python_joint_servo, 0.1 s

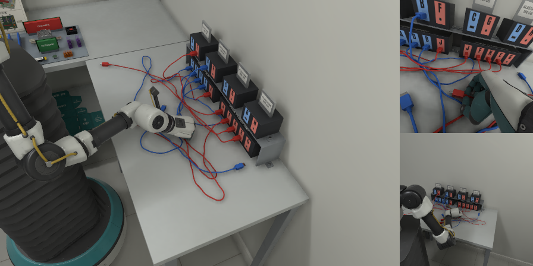R joints -9 25 97 12 -44 53, 442 -373 -4, 27 31 -91, 80 -59 4, 0, tips 17 35 105, 19 54 108, 6 44 74, -10 40 66, -21 39 60. Torso joints 452. Base. Camera -85 -905 825, 51 43 -75, 69 -72 6
arm.servo_j([-0.156, 0.440, 1.693, 0.217, -0.763, 0.920])
arm.gripper.move(0.000)
arm.move_thumb(0.017, 0.035, 0.105)
arm.move_index(0.019, 0.054, 0.108)
arm.move_middle(0.006, 0.044, 0.074)
arm.move_ring(-0.010, 0.040, 0.066)
arm.move_little(-0.021, 0.039, 0.060)
torso.move(0.452)
base.move(0.000, 0.000, 0.000)

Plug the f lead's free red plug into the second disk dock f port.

arm.servo_j([-0.156, 0.435, 1.690, 0.213, -0.760, 0.921])
arm.gripper.move(0.001)
arm.move_thumb(0.019, 0.044, 0.102)
arm.move_index(0.021, 0.045, 0.103)
arm.move_middle(0.006, 0.044, 0.071)
arm.move_ring(-0.010, 0.040, 0.063)
arm.move_little(-0.021, 0.039, 0.057)
